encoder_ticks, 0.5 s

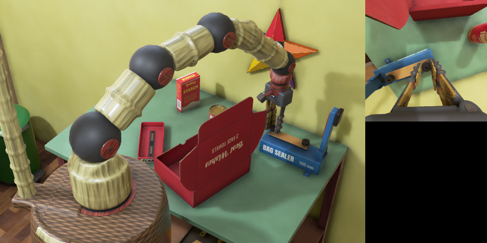R joints 33 58 20 55 1 47 5, 664 -411 116, 0 1 -100, 62 78 1, 25. Torso joints 456. Base. Camera -898 -463 1425, 74 19 -64, 24 -97 -1
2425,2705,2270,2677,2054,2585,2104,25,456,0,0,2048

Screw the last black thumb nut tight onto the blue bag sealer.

2425,2713,2270,2672,2054,2583,2104,17,456,0,0,2048
